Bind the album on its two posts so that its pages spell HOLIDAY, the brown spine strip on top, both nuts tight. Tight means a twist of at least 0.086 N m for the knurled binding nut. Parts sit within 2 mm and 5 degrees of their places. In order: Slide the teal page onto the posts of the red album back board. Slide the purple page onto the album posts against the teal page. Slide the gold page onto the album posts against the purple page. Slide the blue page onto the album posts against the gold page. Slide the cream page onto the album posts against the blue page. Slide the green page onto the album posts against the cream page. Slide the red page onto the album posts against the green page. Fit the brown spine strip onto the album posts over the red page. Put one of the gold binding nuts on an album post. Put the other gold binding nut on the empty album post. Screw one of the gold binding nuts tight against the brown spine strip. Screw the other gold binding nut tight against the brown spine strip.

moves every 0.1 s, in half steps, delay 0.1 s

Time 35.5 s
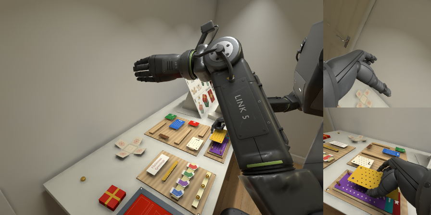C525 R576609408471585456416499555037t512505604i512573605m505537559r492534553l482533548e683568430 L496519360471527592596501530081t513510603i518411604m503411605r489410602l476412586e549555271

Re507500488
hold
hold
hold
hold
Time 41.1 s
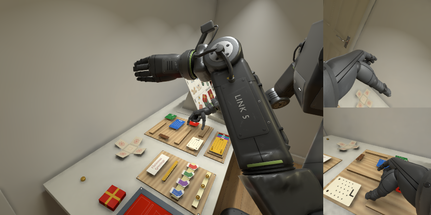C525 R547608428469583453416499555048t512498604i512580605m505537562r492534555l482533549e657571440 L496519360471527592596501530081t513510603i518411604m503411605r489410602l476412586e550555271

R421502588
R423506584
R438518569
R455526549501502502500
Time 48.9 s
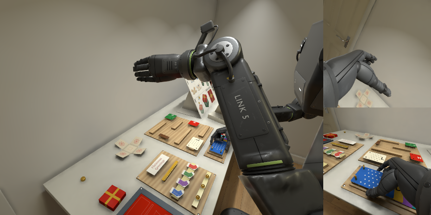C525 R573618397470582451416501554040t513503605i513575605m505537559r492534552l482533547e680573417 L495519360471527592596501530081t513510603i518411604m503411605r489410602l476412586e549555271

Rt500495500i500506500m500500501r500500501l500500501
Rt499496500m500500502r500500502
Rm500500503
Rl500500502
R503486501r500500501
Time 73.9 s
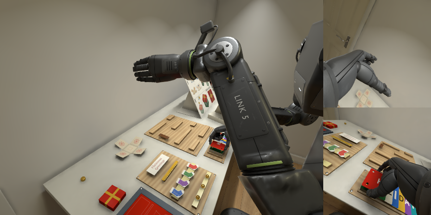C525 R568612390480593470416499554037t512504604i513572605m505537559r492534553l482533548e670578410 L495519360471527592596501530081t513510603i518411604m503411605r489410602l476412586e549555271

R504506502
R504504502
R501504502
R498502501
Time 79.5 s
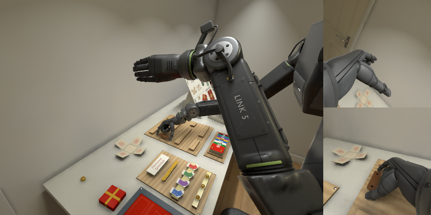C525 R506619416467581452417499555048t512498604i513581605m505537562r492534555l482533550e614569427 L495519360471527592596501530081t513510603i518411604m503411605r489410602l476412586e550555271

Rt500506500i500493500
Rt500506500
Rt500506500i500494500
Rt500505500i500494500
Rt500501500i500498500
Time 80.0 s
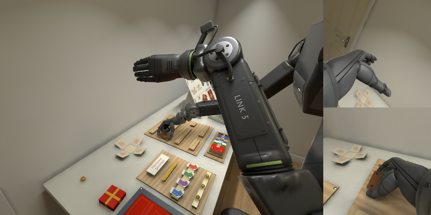C525 R506619417467581452417499555038t512504604i513574605m505537562r492534555l482533550e614569427 L495519360471527592596501530081t513510603i518411604m503411605r489410602l476412586e550555271

Rt500503500i500496500m500500499r500500499l500500499
Rm500500498
R503494501t500504500r500500498l500500498
R503474501m500500498
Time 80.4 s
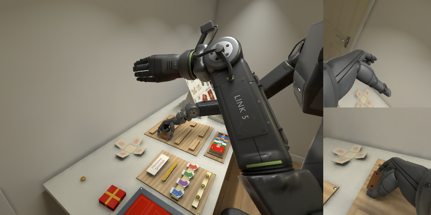C525 R506619417467581452417499555037t512505604i512572605m505537561r492534555l482533549e614569427 L495519360471527592596501530081t513510603i518411604m503411605r489410602l476412586e550555271

R508452497
R531446489
R561458477
R591476467
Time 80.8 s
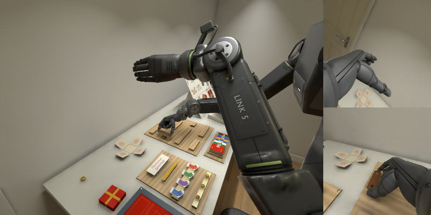C525 R508612416467581452417499555037t512505604i512572605m505537559r492534553l482533548e617570428 L495519360471527592596501530081t513510603i518411604m503411605r489410602l476412586e550555271

R607488459
R615496456e605526496
R616500455
R618502454
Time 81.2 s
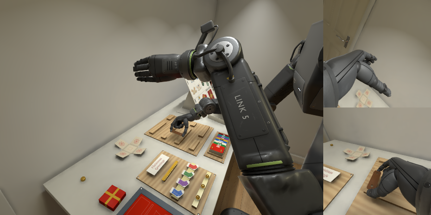C525 R525609409467582453417499555037t512505604i512572605m505537559r492534553l482533548e635576427 L496519360471527592596501529081t513510603i518411604m503411605r489410602l476412586e550555271

R618502454
R618502454
R616502455
R615502456
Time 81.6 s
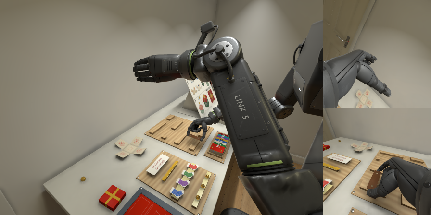C525 R546609401467582452417499555037t512505604i512572605m505537559r492534553l482533548e655578424 L495519360471527592596501529081t513510603i518411604m503411605r489410602l476412586e550555271

R607500459e598480486
R588500466e580480491
R565500474e558482493
R537502487e533490495
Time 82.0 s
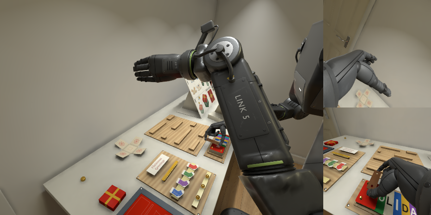C525 R565609394467582452417499555037t512505604i512572605m505537559r492534553l482533548e673575420 L496519360471527592596501529081t513510603i518411604m503411605r489410602l476412586e550555271

R517500493e513494498
R506500498500498500500e503498501
hold
hold
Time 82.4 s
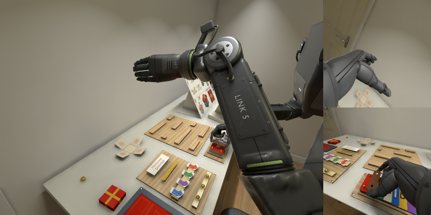C525 R570610392467581452416499555037t512505604i512572605m505537559r492534553l482533548e677574420 L495519360471527592596501530081t513510603i518411604m503411605r489410602l476412586e549555271

R493504490501500497500
R487508480499500496500
R484508475
R487508477
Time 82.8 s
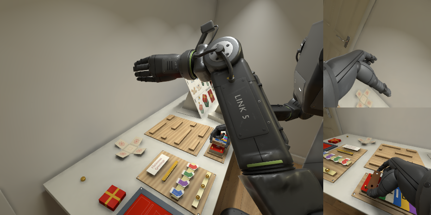C525 R569610391469582452416500555037t512505604i512572605m505537559r492534553l482533548e675575418 L496519360471527592596501530081t513510603i518411604m503411605r489410602l476412586e549555271

R493508486
R498510494
R502508499
R502508499
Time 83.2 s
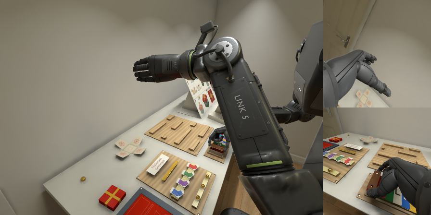C525 R567612388470582452416501554037t512505604i512572605m505537559r492534553l482533548e673577415 L495519360471527592596501530081t513510603i518411604m503411605r489410602l476412586e549555271

R503506501
R504504502
R502502503
R498502501
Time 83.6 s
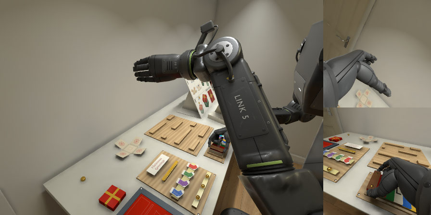C525 R567614388469582452416501554037t512505604i512572605m505537559r492534553l482533548e673577415 L495519360471527592596501530081t513510603i518411604m503411605r489410602l476412586e549555271

R499502498
R501502494
R505502497
R508502497
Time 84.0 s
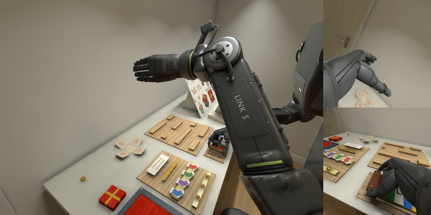C525 R566614387469582452416501554037t512505604i512572605m505537559r492534553l482533548e673577415 L495519360471527592596501530081t513510603i518411604m503411605r489410602l476412586e549555271

R507502503
R502502503
R499504503
hold
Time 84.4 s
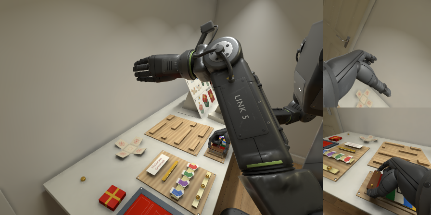C525 R567615387469582452416501554037t512505604i512572605m505537559r492534553l482533548e673577415 L495519360471527592596501530081t513510603i518411604m503411605r489410602l476412586e549555271

hold
hold
Rt500502500i500498500
Rt500501500i500501500
Rt500499500
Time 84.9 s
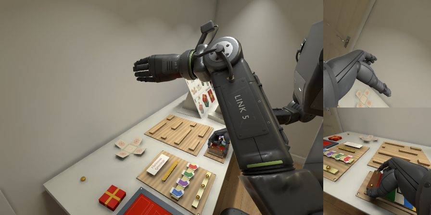C525 R567615388469582452416501554037t513505604i512572605m505537559r492534553l482533548e673577415 L495519360471527592596501530081t513510603i518411604m503411605r489410602l476412586e549555271

Rt500498500i500502500
Rt500497500i500502500
Rt500497500i500503500
Rt500494500i500507500m500500501r500500501l500500501
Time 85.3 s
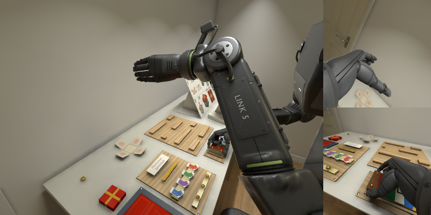C525 R566615388469582452416501554041t513503604i512575605m505537559r492534553l482533548e673577415 L495519360471527592596501530081t513510603i518411604m503411605r489410602l476412586e549555271

Rm500500502
Rt500497500i500503500r500500502
Rm500500502l501500501
R503484501
R504454502
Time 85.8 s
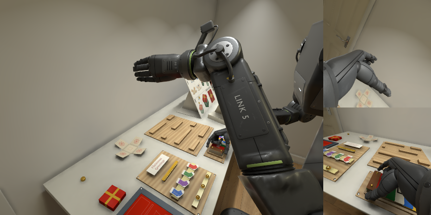C525 R566615388469582452416501554049t513497604i512581605m505537561r492534555l482533549e673577415 L495519360471527592596501530081t513510603i518411604m503411605r489410602l476412586e549555271

R504430521500502500500t500507500i500493500l500500501
R509420549t500513500i500487500
R510420577500504500500t500514500i500487500
R514420594501504502500t500512500i500487500e507468587
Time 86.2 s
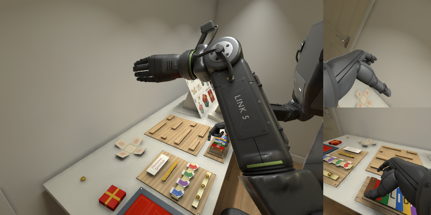C525 R567605391469582452417501555039t513503604i512574605m505537562r492534555l482533550e673576418 L495519360471527592596501530081t513510603i518411604m503411605r489410602l476412586e549555271

R513420599t500511500i500495500
R514420601501504502500i500495500
R514422601501504502500t500498500
R514420601501504502500t500498500i500495500m500500499r500500499l500500499
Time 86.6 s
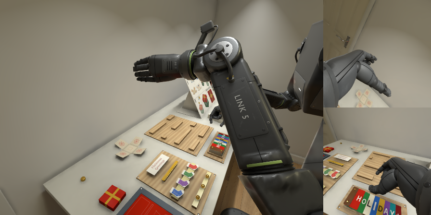C525 R569590409468582453418500557020t512517604i512563605m505537562r492534555l482533550e675569434 L495519360471527592596501529081t513510603i518411604m503411605r489410602l476412586e549555271

R512422602502504503500t500502500i500497500m500500501r499500500l501500500
R512420602t500504500m500500499r500500499l500500499
R514422601501504502500t500501500m500500501r500500501l500500501
R513424597501504502500t500501500i500498500l500500501
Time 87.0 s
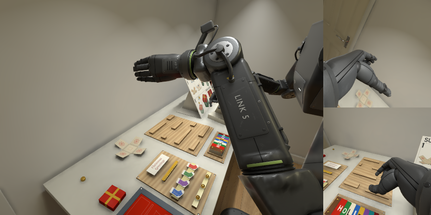C525 R571576428465582455419499559018t513518604i513560605m505536562r491534555l482533550e678557449 L496519360471527592596501529081t513510603i518411604m503411605r489410602l476412586e550555271

R512434583501504502500t500502500i500497500m500500499r500500499l500500499
R510448566t500501500i500499500m500501500r500501500l500500499
R514468551501506502500i500501500r500501500l501500500
R527490542501514502500i500502500m500500501r500500501l500500501
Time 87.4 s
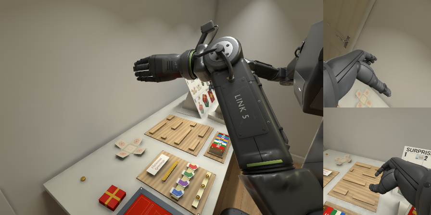C525 R573564444464582456421498561015t513519604i513558605m505537561r492534555l482533549e681543459 L496519360471527592596501530081t513510603i518411604m503411605r489410602l476412586e550555271

R546506544501526502500
R563512552500534500500
R574516562500540500500
R580518567502544499500
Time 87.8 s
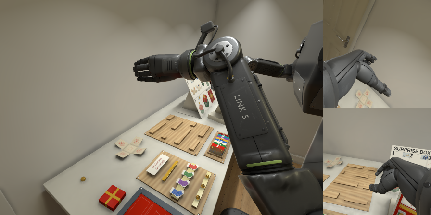C525 R579563453457582461429497571017t513519604i513560605m505537562r492534556l482533550e690539456 L496519360471527592596501529081t513510603i518411604m503411605r489410602l476412586e550555271

R582520570502546499500
R582520570502546499500
R581522569502546499500
R583520568502546499500
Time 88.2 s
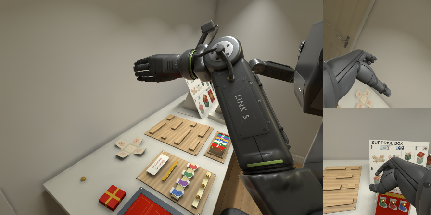C525 R593566466448582474451497587017t513519604i513560605m505537562r492534556l482533550e701544442 L496519360471527592596501529081t513510603i518411604m503411605r489410602l476412586e549555271

R581520569502544499500e525520436
R581520569501544497500e518518443
R581520569499546498500e510520450
R580520567500546500500e503524453
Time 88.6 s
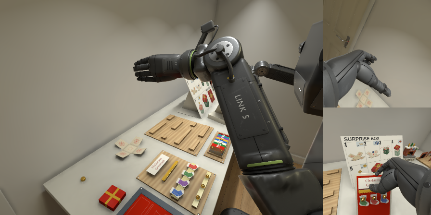C525 R607570479444582489476497597017t513519604i513560605m505537562r492534556l482533550e706548430 L496519360471527592596501529081t513510603i518411604m503411605r489410602l476412586e549555271

R578520568500546500500e498524461
R578520568502546499500e492524467
R578520568502546499500
R578522568502546499500
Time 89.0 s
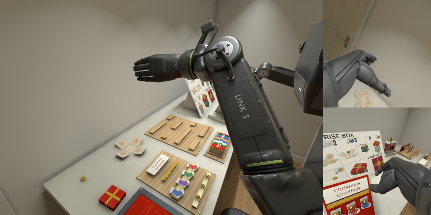C525 R622573493443582505504497600017t513519604i513560605m505537562r492534556l482533550e706551422 L496519360471527592596501530081t513510603i518411604m503411605r489410602l476412586e549555271

R578522568500546500500
R577524569500546500500e479526497
R573538564500542500500
R563564556502536499500
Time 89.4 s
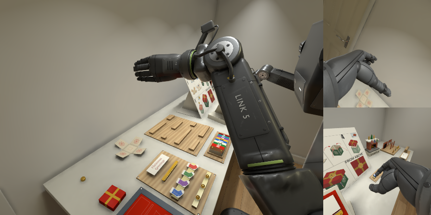C525 R636576506446582520532497595017t513519604i513560605m505537562r492534556l482533550e703556420 L496519360471527592596501530081t513510603i518411604m503411605r489410602l476412586e550555271

R549592542501526497500
R531614525499516498500e466536484
R515624512e467534483
R509626506500502500500e464532485
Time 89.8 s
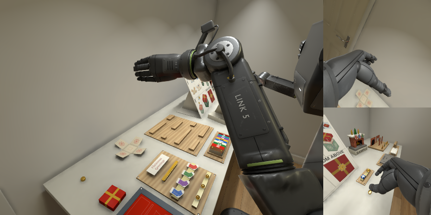C525 R646591515451582529548497588017t513519604i513560605m505537562r492534556l482533550e698561418 L496519360471527592596501530081t513510603i518411604m503411605r489410602l476412586e549555271

R507614503e465530490
R506594501e470524494
R502564499e476518497
R502532499e487510499
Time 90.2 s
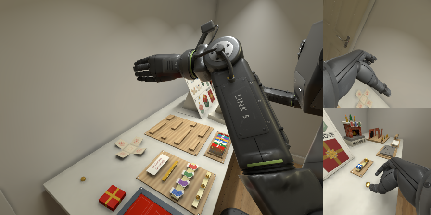C525 R647611517451582530548497588017t513519604i513560605m505537562r492534556l482533550e692566417 L496519360471527592596501530081t513510603i518411604m503411605r489410602l476412586e549555271

R501512497e494504499
hold
hold
hold
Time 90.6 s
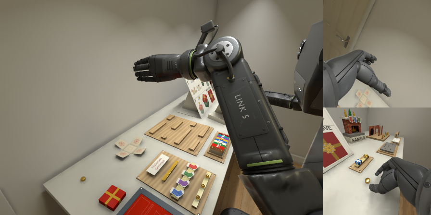C525 R647616517451582530548497587017t513519604i513560605m505537562r492534556l482533550e691568416 L496519360471527592596501530081t513510603i518411604m503411605r489410602l476412586e549555271

R488506508500502500500
R478512517
R473516518500504500500
R478518514
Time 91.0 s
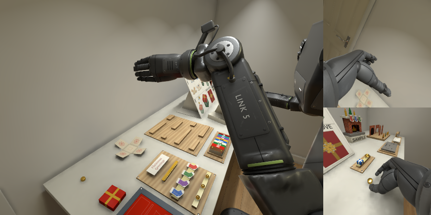C525 R645617519452582530549497587017t513519604i513560605m505537562r492534556l482533550e688569417 L496519360471527592596501530081t513510603i518411604m503411605r489410602l476412586e549555271

R488520508
R497520502
R500512500
hold
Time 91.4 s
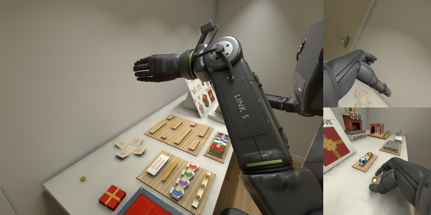C525 R643621520452582531550497587017t513519604i513560605m505537562r492534556l482533550e684571419 L496519360471527592596501530081t513510603i518411604m503411605r489410602l476412586e549555271

hold
Rt500502500i500498500
Rt500504500i500496500
Ri500496500
Rt499504500i500495500
Rt499504500i500495500
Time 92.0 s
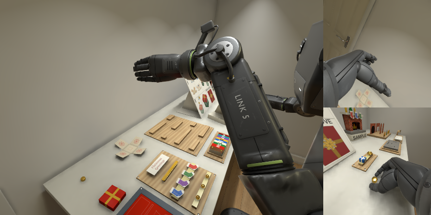C525 R643621520452582531550497587013t514521604i513557605m505537562r492534556l482533550e683571419 L496519360471527592596501530081t513510603i518411604m503411605r489410602l476412586e549555271

Rt499504500i500495500
Rt499504500i500495500
Rt499504500i501495500
Rt499501500i500498500
